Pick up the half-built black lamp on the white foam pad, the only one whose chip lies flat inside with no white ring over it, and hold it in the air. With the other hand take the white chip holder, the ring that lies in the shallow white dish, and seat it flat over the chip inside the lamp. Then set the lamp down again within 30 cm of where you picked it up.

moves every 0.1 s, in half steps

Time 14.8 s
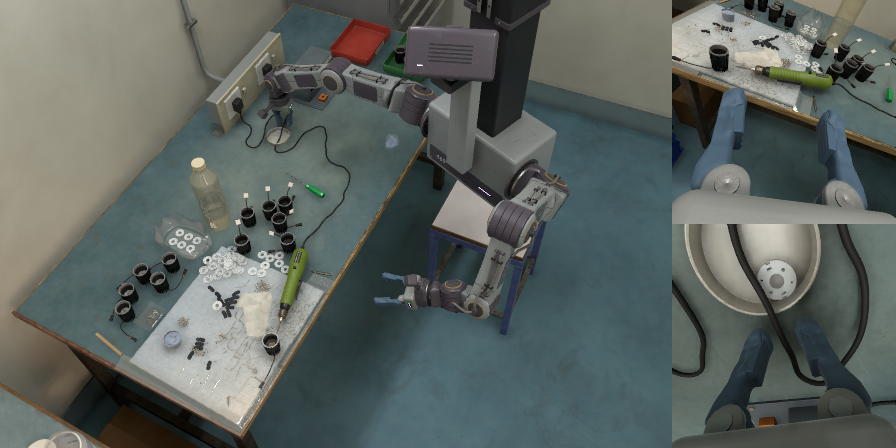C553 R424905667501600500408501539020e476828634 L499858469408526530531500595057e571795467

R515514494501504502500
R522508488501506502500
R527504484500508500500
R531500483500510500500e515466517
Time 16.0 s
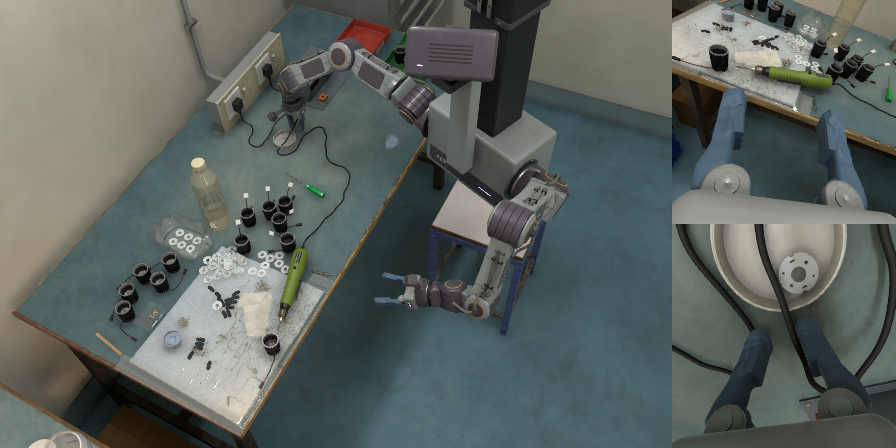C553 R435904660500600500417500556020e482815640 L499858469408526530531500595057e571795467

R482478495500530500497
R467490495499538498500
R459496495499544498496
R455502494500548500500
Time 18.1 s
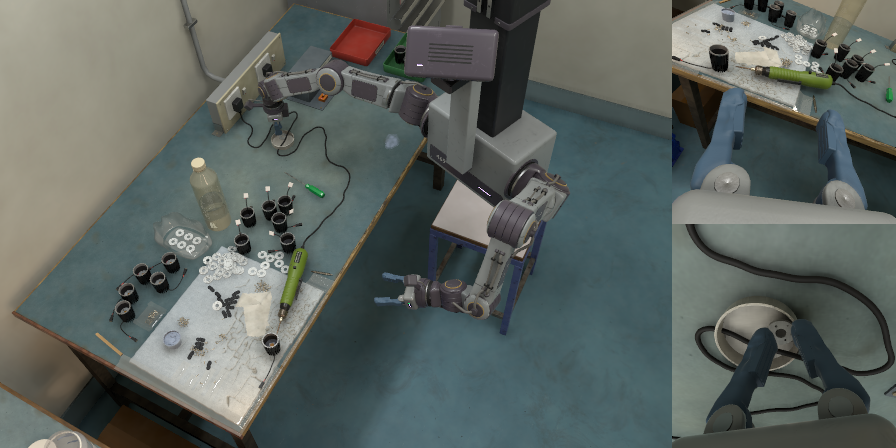C553 R420903656500600500495500600013e473826629 L499858469408526530531500595057e571795467

R505502488500548500500
R503502489500548500500
R503502489500548500500
R503502489500546500500
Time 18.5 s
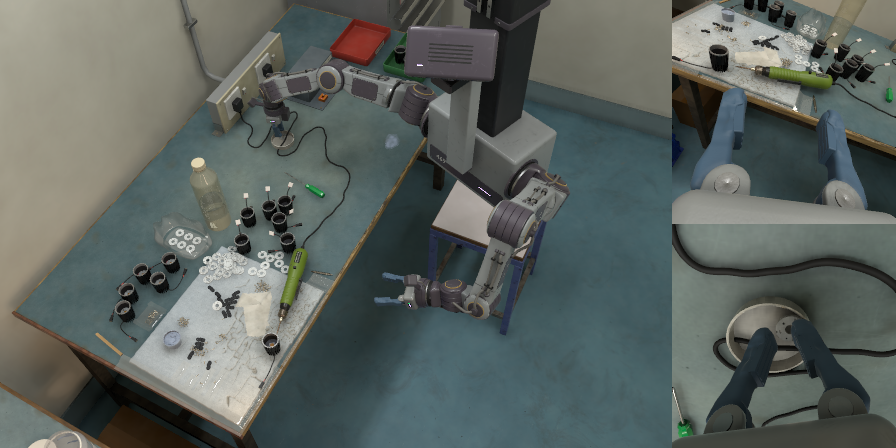C553 R420903654500600500519500598013e473825629 L499858469408526530531500595057e571795467

R504504491500544500500
R504510493500532500500
R503518495500520500500
R501522498500510500500
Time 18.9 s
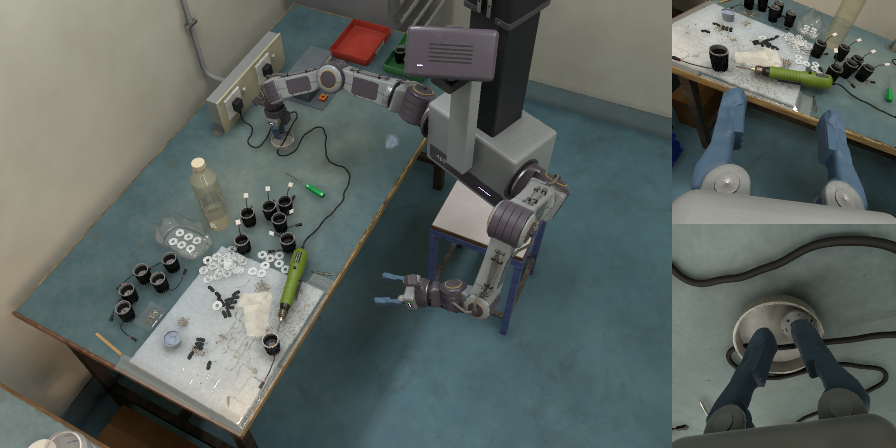C553 R421905652500600500541500591013e473826629 L499858469408526530531500595057e571795467

R500522500
R499516498
R499510496
R498506492
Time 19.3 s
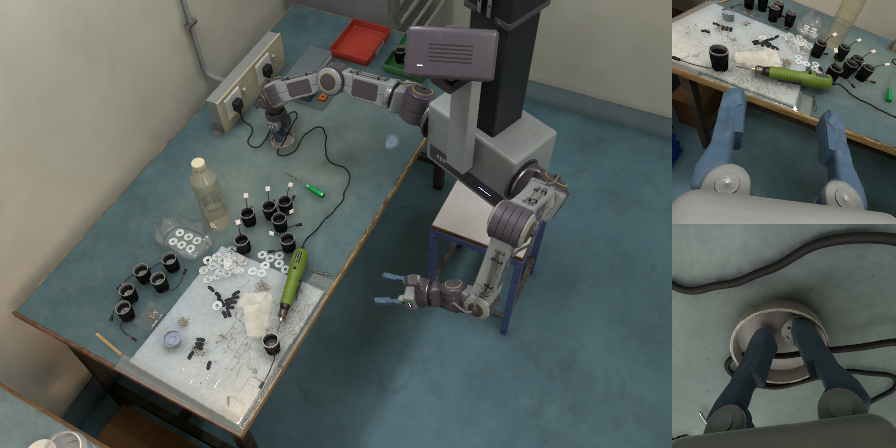C553 R421908652500600500543500590013e473827629 L499858469408526530531500595057e571795467

R495502489
R496502485
R495500483
R497494488
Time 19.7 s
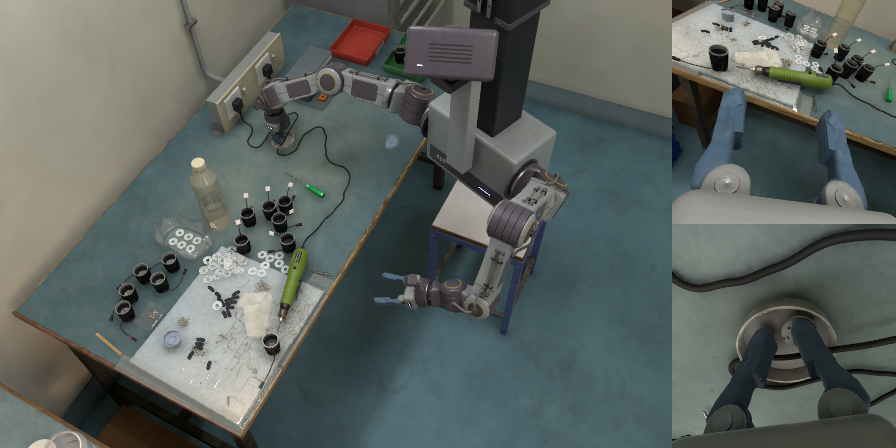C553 R420908650500600501543500590013e473827628 L499858469408526530531500595057e571795467

R501488498
R507486509
R509488516
R508492512
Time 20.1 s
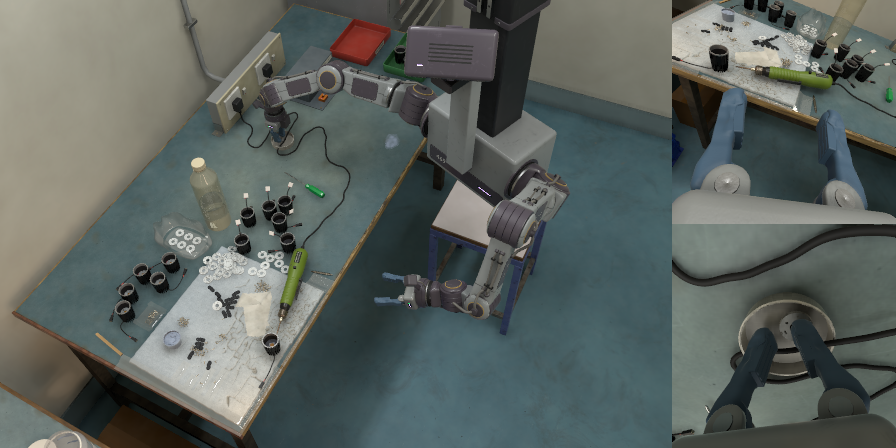C553 R421906651499600500543500590013e473826629 L499858469408526530531500595057e571795467

hold
hold
R501500502
hold
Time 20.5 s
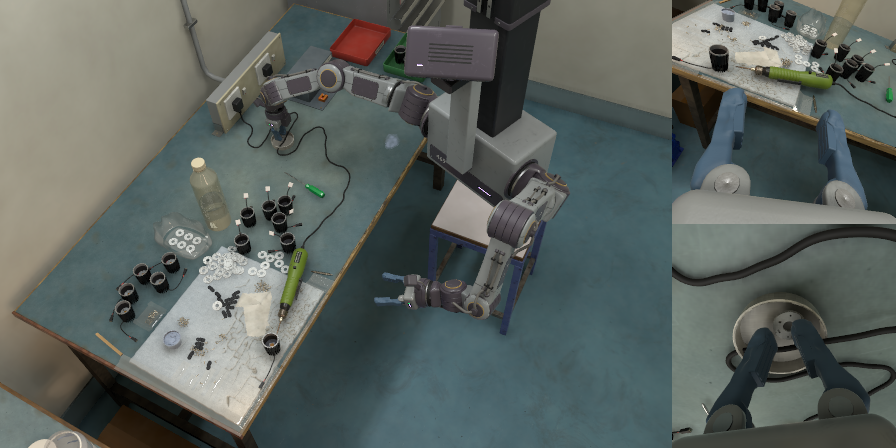C553 R421905652500600500543500590013e474825630 L499858469408526530531500595057e571795467

hold
hold
R502504501500496500500
R503510503500494500500
R503512503499492498500
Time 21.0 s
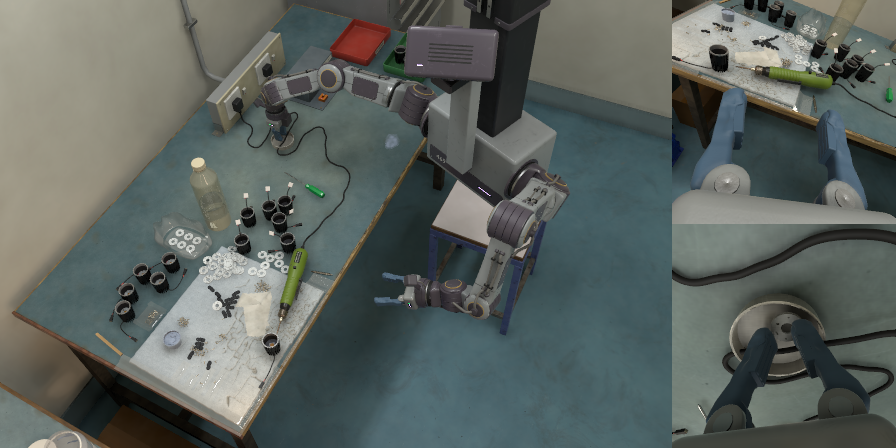C553 R422906652500600500541500591013e474826630 L499858469408526530531500595057e571795467

R503512503
R500510500
R500508500
hold
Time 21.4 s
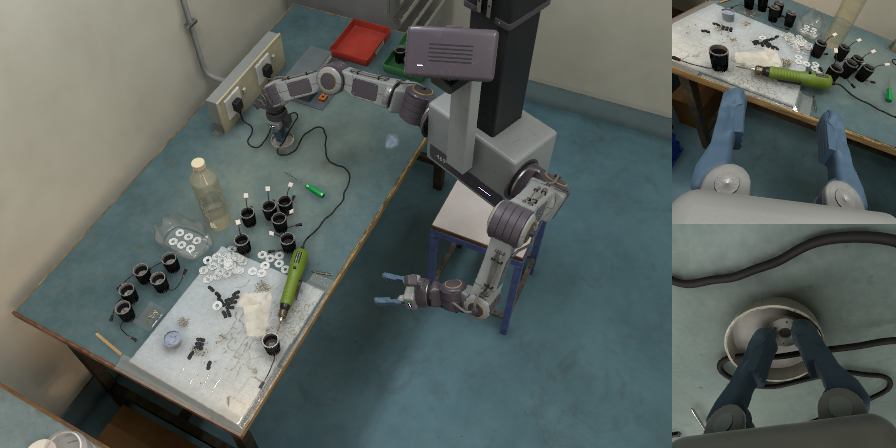C553 R422908652501600500540500592013e473827630 L499858469408526530531500595057e571795467

hold
R500504500501508502500
R499504498500518500500
R499504496500530500500
R501504496500540500500
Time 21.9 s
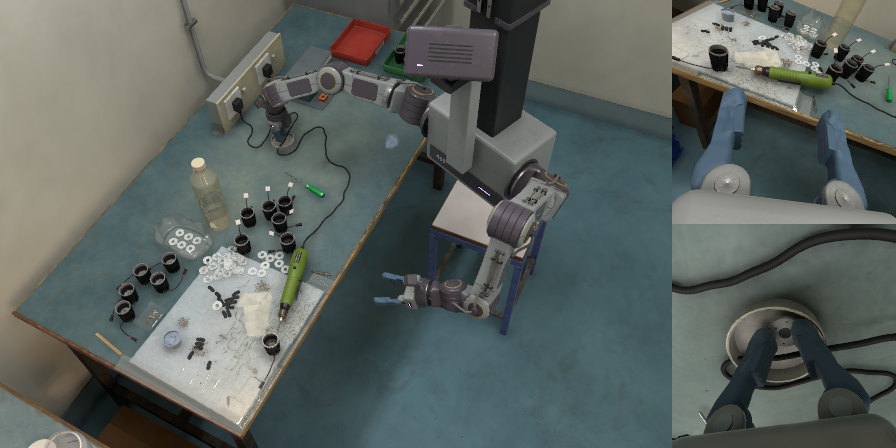C553 R422908652500600500547500588013e473827629 L499858469408526530531500595057e571795467

R500504494500544500500
R500504494500548500500
R500504494500550500500
R500504494500550500500
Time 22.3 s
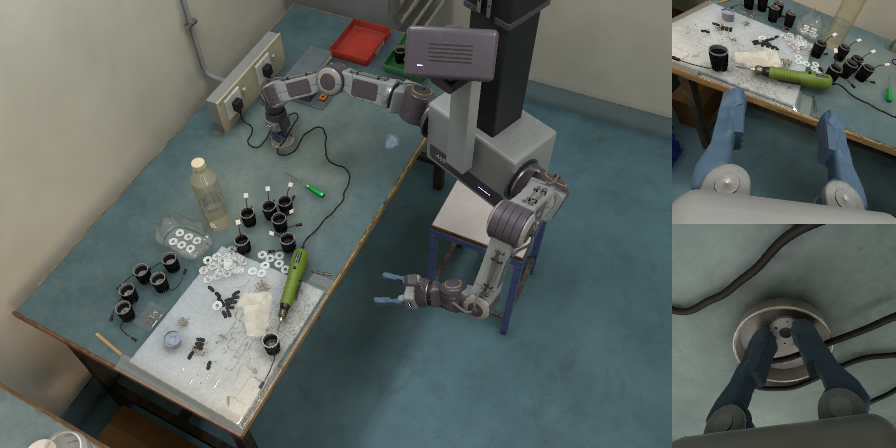C553 R421908652500600500568500574013e473828629 L499858469408526530531500595057e571795467

R500502494498550501500
R500502492498550501500
R500504494498550501500
R500504494500550500500
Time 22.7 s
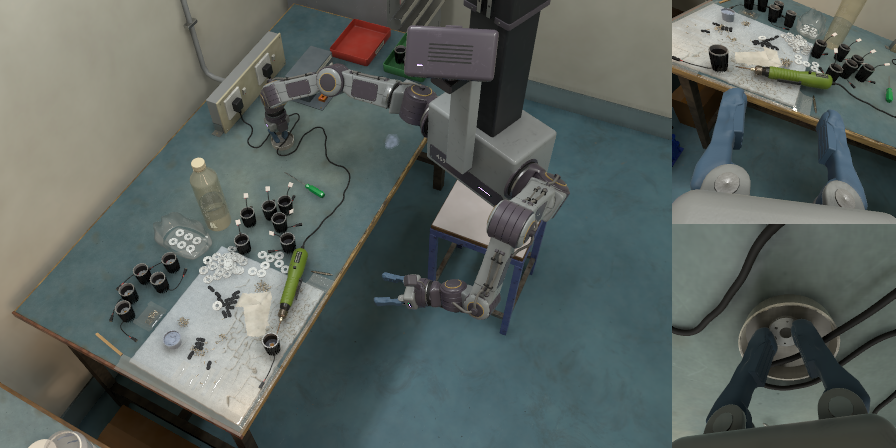C553 R421908651500600500585500552013e473829629 L499858469408526530531500595057e571795467

R501504496500546500500
R501502496500540500500
R501502498500528500500
R501500498
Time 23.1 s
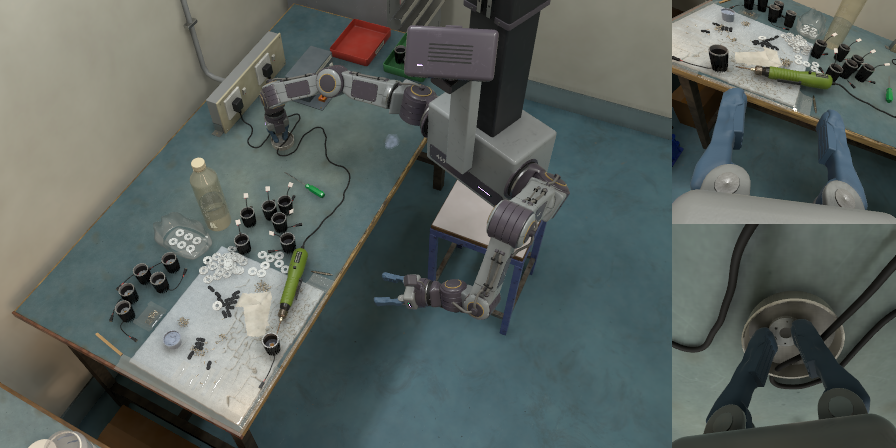C553 R421908650500600500595500531013e473829628 L499858469408526530531500595057e571795467

R501494498
R502490499500500500503
R501488502500490500500
R501492502500480500505
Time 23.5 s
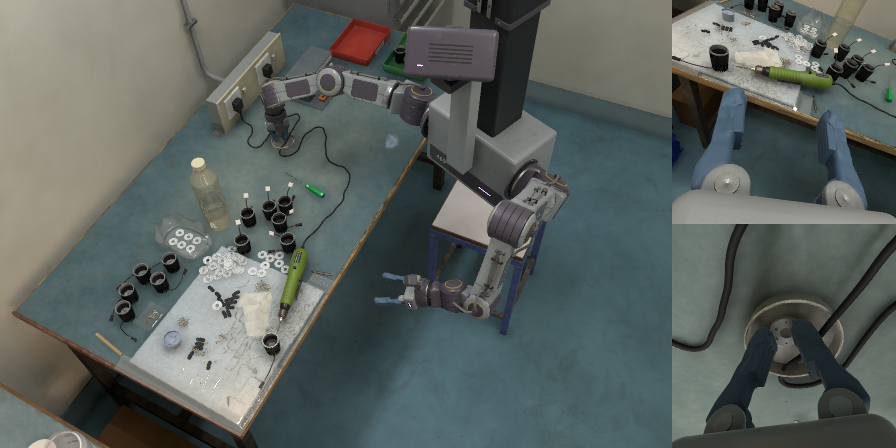C553 R421906650500600500595500530015e473828628 L499858469408526530531500595057e571795467

R501496502500468500500
R500500500500460500503
R500500500500456500500
R500500500500454500503
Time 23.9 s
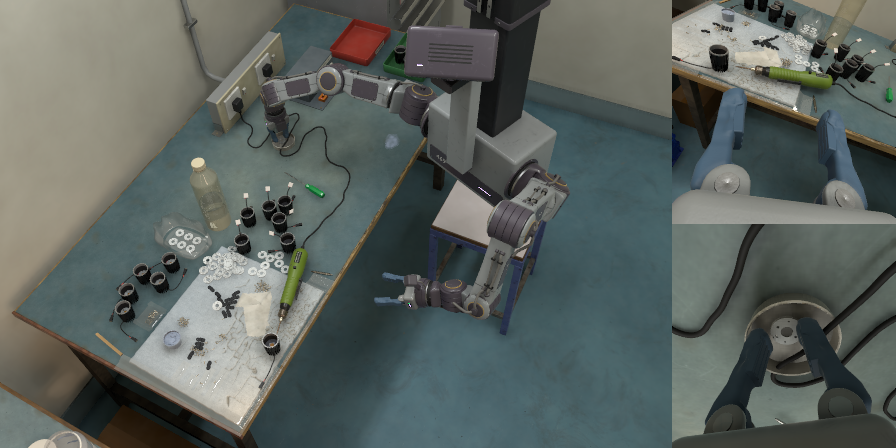C553 R421906650500600500587500549021e473828629 L499858469408526530531500595057e571795467

R500500500500452500500
R500500500500452500503
R500500500500452500500
R500500500500452500503
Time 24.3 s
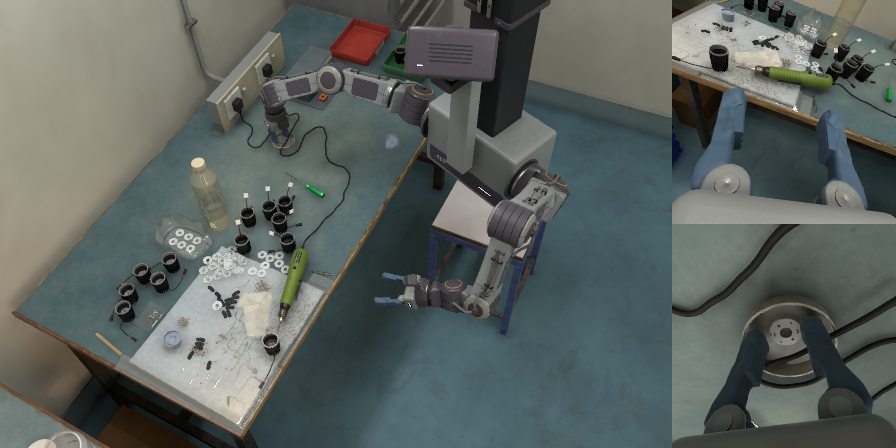C553 R421906650500600500571500570027e473827629 L499858469408526530531500595057e571795467

R500500500500454500500
R500500500500458500500
R500500500500472500500
R500498500500484500500
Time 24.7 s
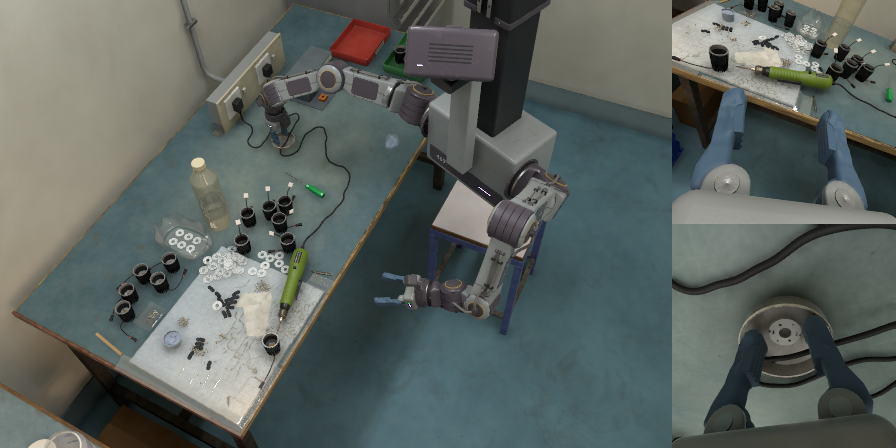C553 R421906650500600500553500585030e473826629 L499858469408526530531500595057e571795467

hold
R500500500
hold
hold
hold
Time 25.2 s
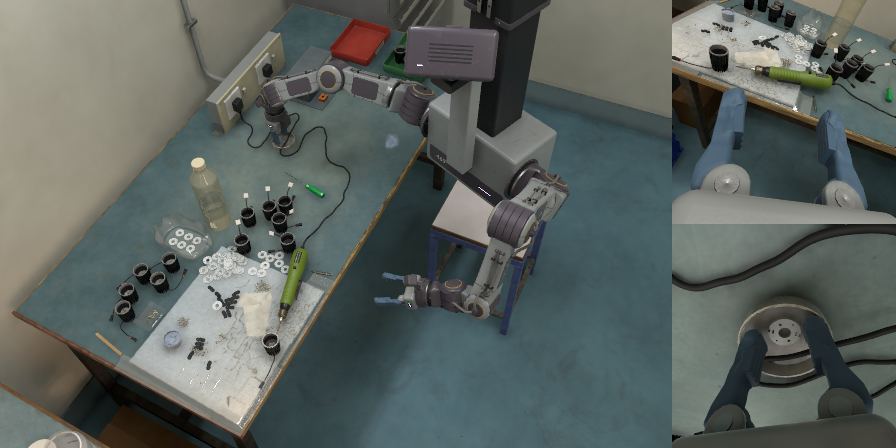C553 R421906650500600500550500586030e473826629 L499858469408526530531500595057e571795467

R501502498500492500500
R503502497500486500500
R505506496500478500500
R505508496500478500500
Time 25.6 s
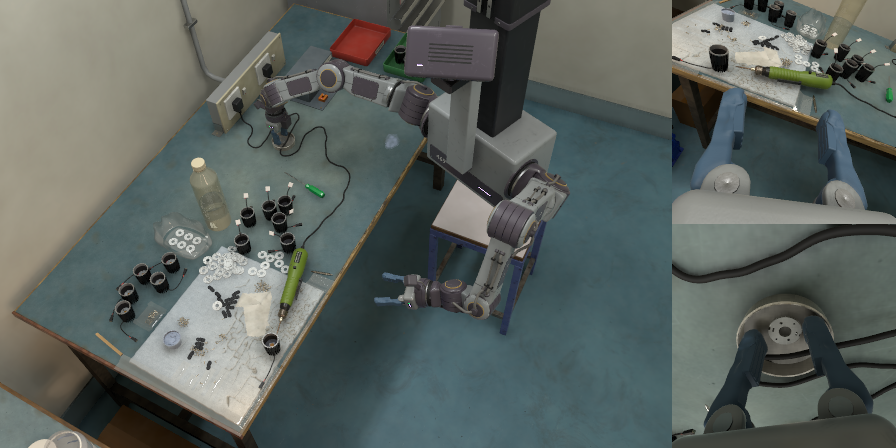C553 R422906650500600500543500590030e474825630 L499858469408526530531500595057e571795467

R504512499500482500500
R502512499
R502514499
R500510500
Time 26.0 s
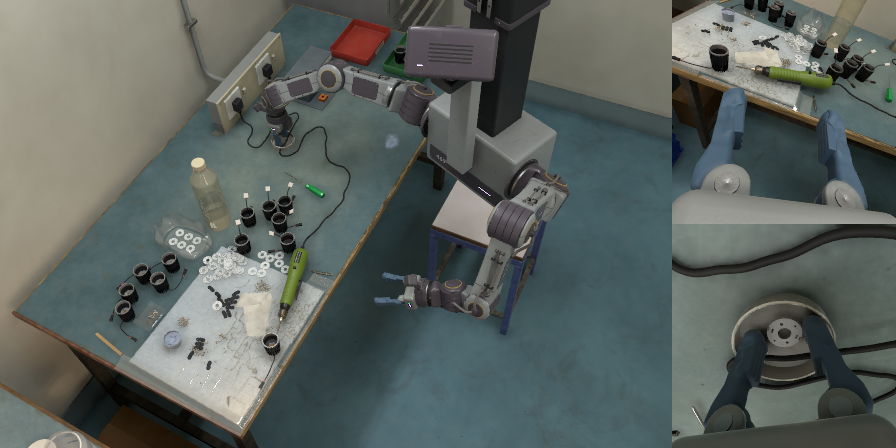C553 R422908650500600500538500593030e474825630 L499858469408526530531500595057e571795467

R500508500
hold
R500506500500500500490
hold
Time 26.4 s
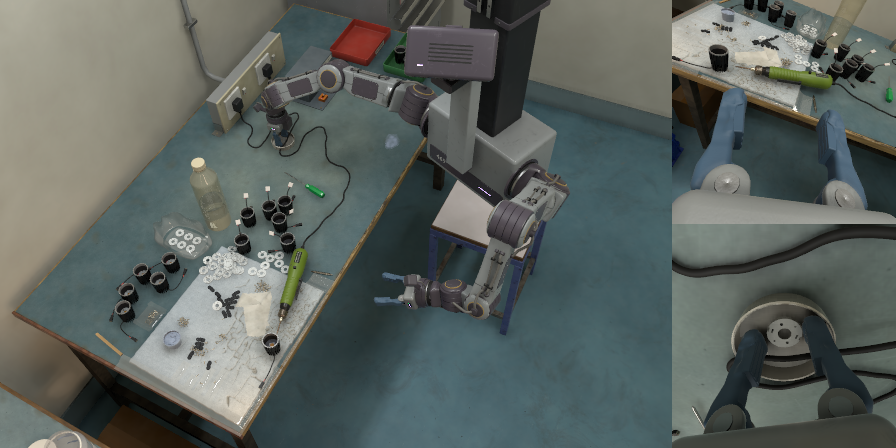C553 R422908650500600500538500593030e474826630 L499858469408526530531500595057e571795467

hold
R502508499500500500493
hold
hold
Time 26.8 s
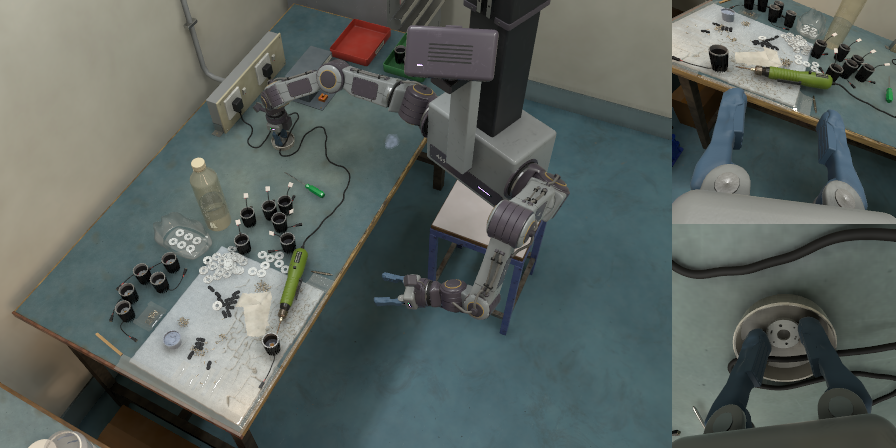C553 R422908650500600500537500593023e474826630 L499858469408526530531500595057e571795467

R502506499500500500495
hold
hold
R502502499
R502496499
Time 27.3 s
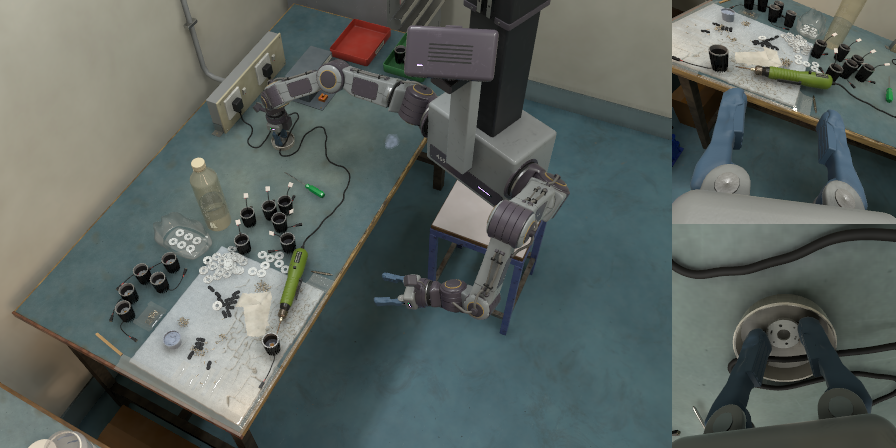C553 R422908650500600500537500593023e474826630 L499858469408526530531500595057e571795467

R502480499
R502462499e504484505
R504440491500498500500e508470508
R510426476499496498500e513460515
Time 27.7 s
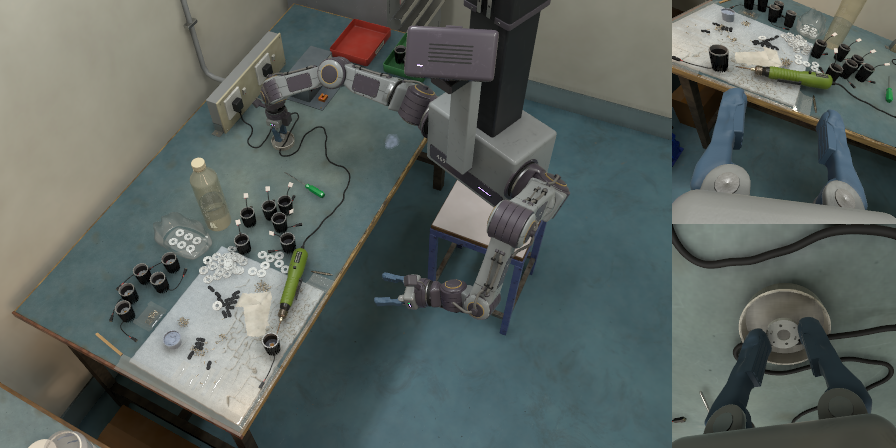C553 R422903650499600500537500593023e474823631 L499858469408526530531500595057e571795467

R520418453499490498500
R531418431499484498500
R539420410499476498500
R546424396501472498500e537444527
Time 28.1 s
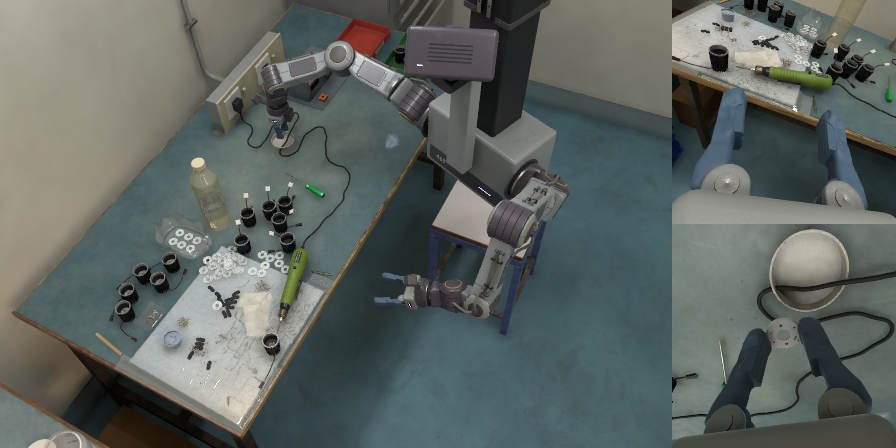C553 R426889638499600500529501596023e479816636 L499858469408526530531500595057e571795467

R548428387501470498500e532432510
R549430385499470498500e529416492
R551436384499470498500e529398469
R555444383499470496500e526396453
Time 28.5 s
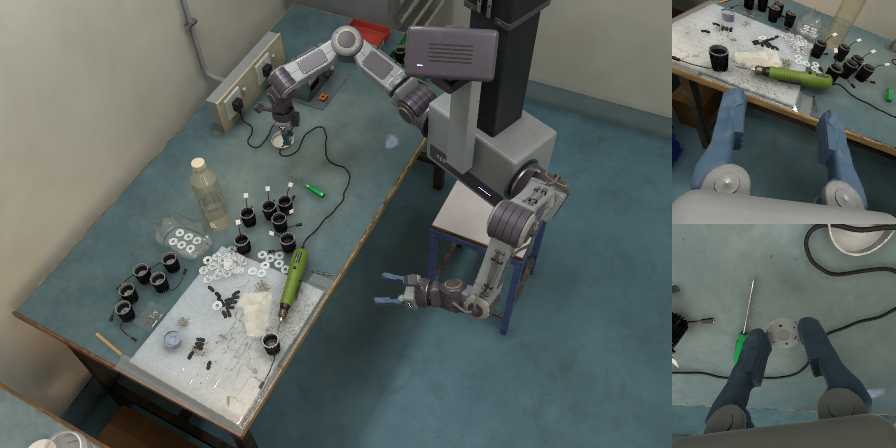C553 R434878619499600501512499599023e484803636 L499858469408526530531500595057e571795467

R558452378499470496500e522414452
R558460374497470497500
R558464372498468499500
R557466370499468498500e499470459
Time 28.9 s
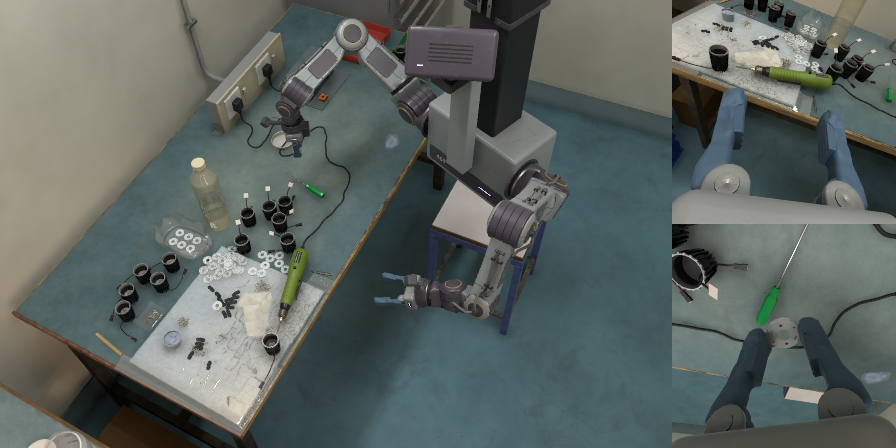C553 R442872602499600500497500600023e487791629 L499858469408526530531500595057e571795467

R555466369499466498500
R555468369499466498500
R555468369498466499500
R557468368498468499500
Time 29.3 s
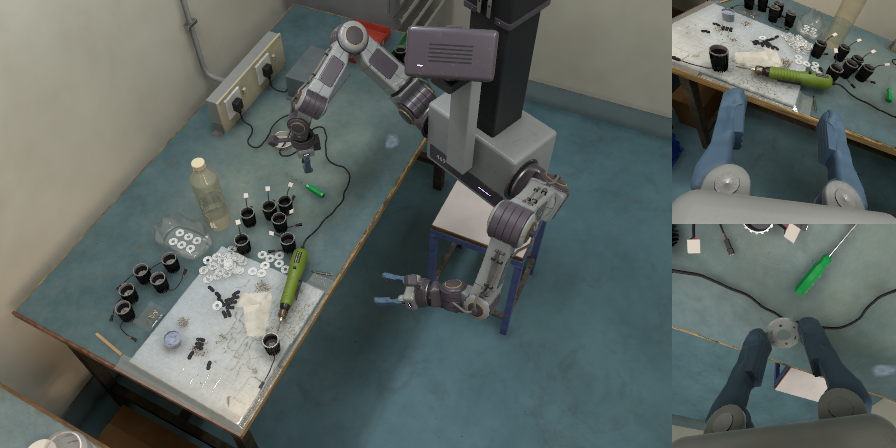C553 R452866578499600501476499597023e486786620 L499858469408526530531500595057e571795467

R557468368499468498500
R557468368499468498500
R557468368499466498500
R557468368498466499500
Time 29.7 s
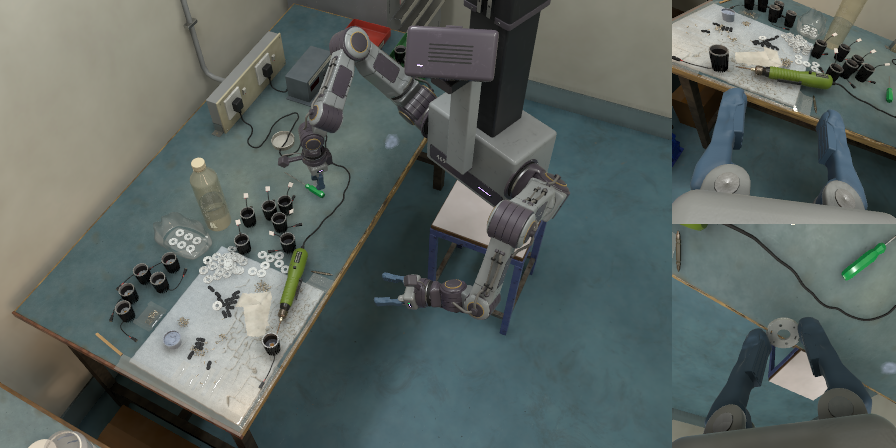C553 R461860557499600501459499591023e487781606 L499858469408526530531500595057e571795467

R557468368498466499500
R557470368499468498500
R557470368499468498500
R555470369499468498500
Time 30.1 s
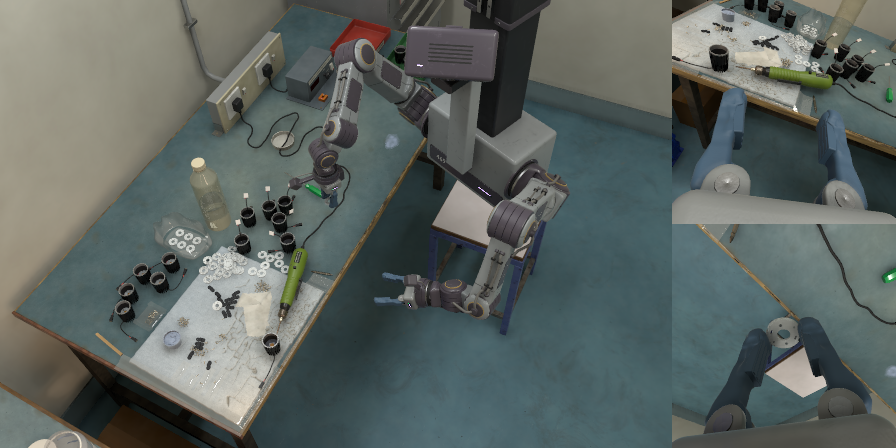C553 R469855536500600501443499582023e491778590 L499858469408526530531500595057e571795467

R551472378498468499500
R547474392498472499500
R537482415498478501500
R527486439498484501500
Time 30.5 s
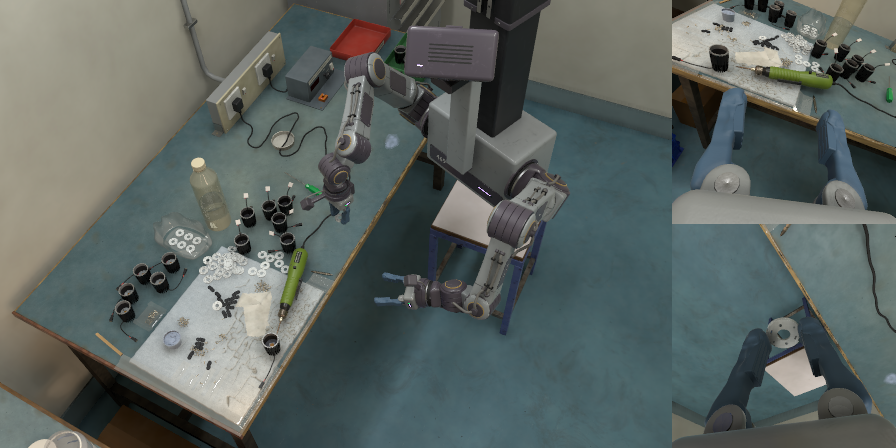C553 R476851520500600500432500573023e497778576 L499858469408526530531500595057e571795467

R517494464
hold
hold
hold
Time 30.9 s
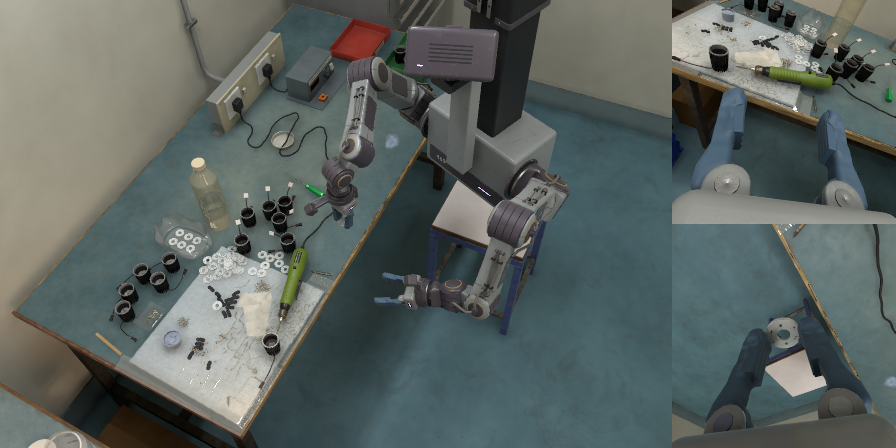C553 R478850516500600500430500571023e498779573 L499858469408526530531500595057e571795467

hold
hold
B505503498
B513509494
B523515490
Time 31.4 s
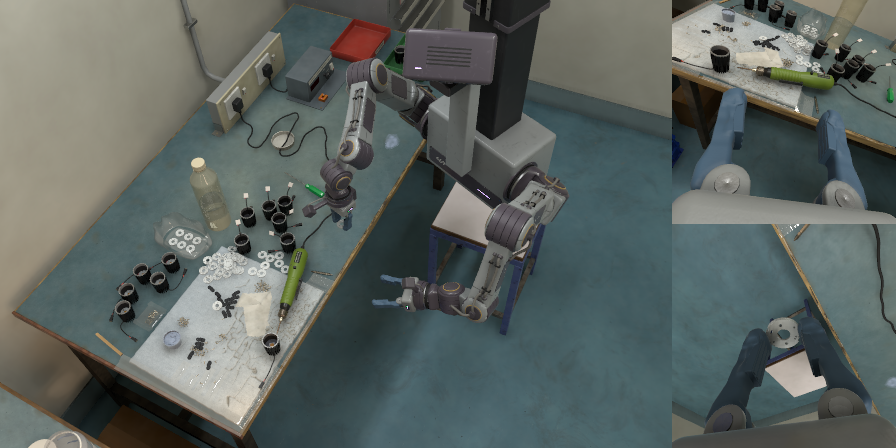C553 R476851514500600500430500572023e497779571 L497859467409526531532500595057e569795464

B532521487
B540526484
B546530481
B551533478
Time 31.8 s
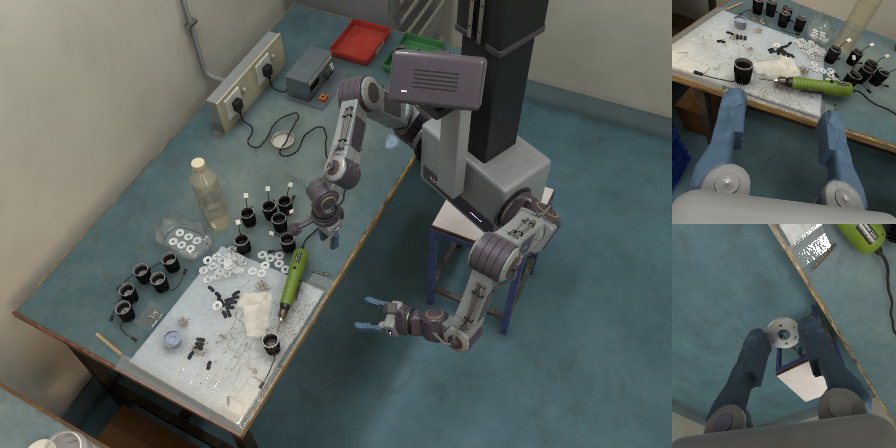C553 R469851501500600500434500575023e492779556 L488858453410526535536500593057e559795446

R498498499502500499500 B554535477
B556536476
R500500500 B556536476
R500500500 B554535477
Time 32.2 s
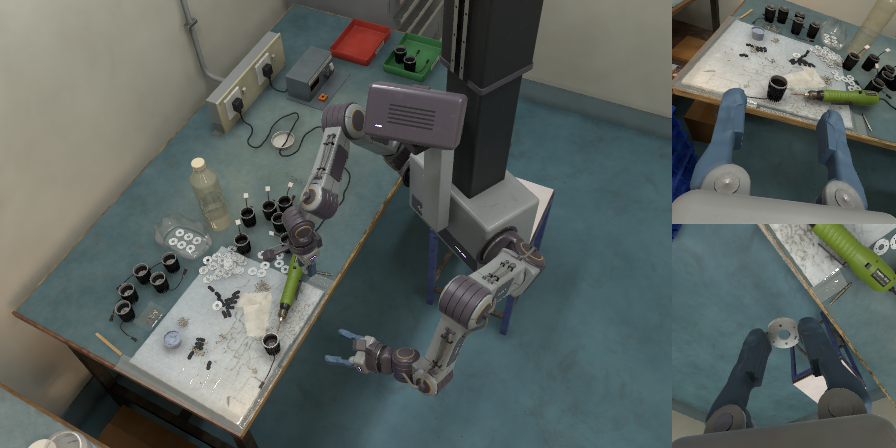C553 R456850481500600500439500579023e483779534 L471858432413526541543500590057e542795421

B551533479
B546530481
B540526483
B532521486
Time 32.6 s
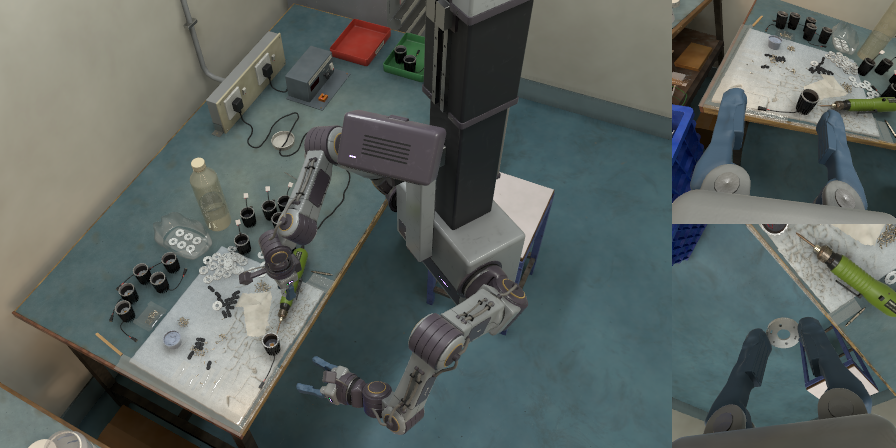C553 R442850464500600500444500583023e474779517 L454858413415526547548500588057e526795400

B524516490
B514510494
hold
hold
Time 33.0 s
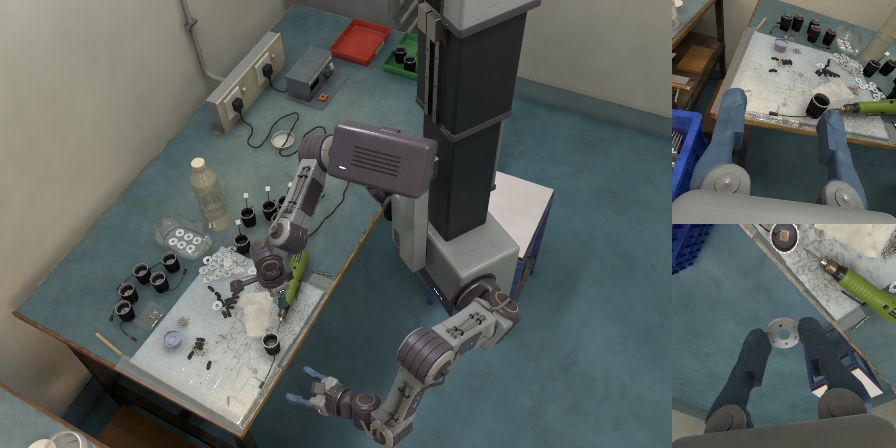C553 R439850460500600500446500584023e471779510 L451858409416526548550500587057e520795393

hold
hold
hold
hold
